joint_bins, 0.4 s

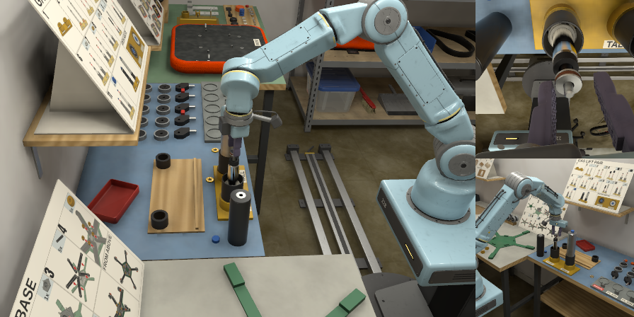R joints 20 37 24 87 -36 70 -23, 618 -44 200, 0 0 -100, 20 -98 0, 33. Torso joints 470. Camera 740 858 848, -11 -80 -59, -99 10 6

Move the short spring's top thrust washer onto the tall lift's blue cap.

128 128 128 128 128 128 128 74 128
